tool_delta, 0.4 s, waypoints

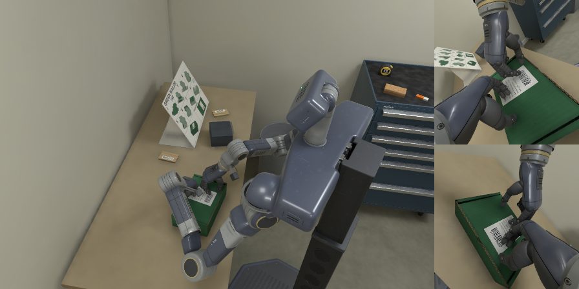R 10 1148 962, 9 100 1, -99 9 -9, 19, tips 15 30 124, 23 64 125, 7 64 125, -10 40 66, -21 39 60. L -90 1146 916, -1 100 -2, -40 -3 -92, 46, tips 15 -17 124, 23 -77 125, 6 -78 126, -9 -40 66, -21 -39 60. Base. Camera 1241, 1 68 74, 100 -2 0

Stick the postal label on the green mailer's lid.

R499500503501500500500t500500500i501500500m500500500r500500500l500500500 L500512505498501500498t500500500i500500500m500505501r500500500l500500500 B500500500
